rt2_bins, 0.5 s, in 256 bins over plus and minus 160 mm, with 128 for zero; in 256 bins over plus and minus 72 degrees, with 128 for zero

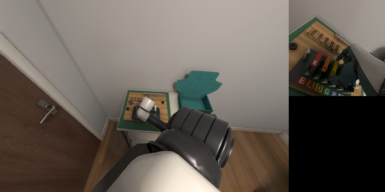R 340 -385 100, 6 3 -100, 62 -78 1, 28, tips 14 16 124, 15 74 125, 6 45 62, -10 42 56, -22 42 51. Base. Head -47 49. Camera 37 -58 754, 44 -48 -76, -74 -68 0

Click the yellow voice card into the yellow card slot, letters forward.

0 129 127 139 128 128 128 181 126 115 130 127 141 130 128 128 128 128 128 128 128 128 128 128 128 128 128 128
